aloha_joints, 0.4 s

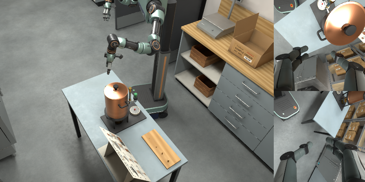R joints 4 39 132 70 -95 -22, 415 -196 1206, 22 53 -82, 43 70 57, 35, tips 0 -27 145, 12 25 147, -12 25 147. L joints 30 61 84 60 -107 -105, 502 571 1258, 18 -1 -98, 18 98 2, 60, tips 0 39 145, 12 -38 146, -12 -37 147. Torso joints 932. Base. Camera 617 1827 2363, -17 -66 -73, -97 22 3
[0.520, 1.066, 1.468, 1.046, -1.860, -1.840, 0.47, 0.000, 0.039, 0.145, 0.012, -0.038, 0.146, -0.012, -0.037, 0.147, 0.067, 0.683, 2.302, 1.224, -1.655, -0.383, 0.28, 0.000, -0.027, 0.145, 0.012, 0.025, 0.147, -0.012, 0.025, 0.147, 0.932, 0.000, 0.000, 0.000]

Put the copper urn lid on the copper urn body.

[0.523, 1.066, 1.464, 1.044, -1.861, -1.845, 0.47, 0.000, 0.039, 0.146, 0.012, -0.038, 0.147, -0.012, -0.038, 0.147, 0.067, 0.683, 2.302, 1.225, -1.654, -0.383, 0.28, 0.000, -0.027, 0.145, 0.012, 0.026, 0.146, -0.012, 0.026, 0.146, 0.932, 0.000, 0.000, 0.000]
